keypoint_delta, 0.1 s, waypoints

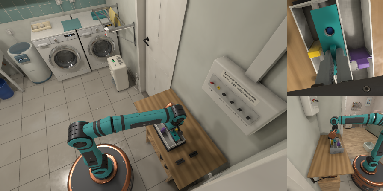R 189 969 445, 1 100 1, -90 1 -43, 7. Camera 1066, -1 79 61, 100 1 0

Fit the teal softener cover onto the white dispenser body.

R497517498501499500514501506
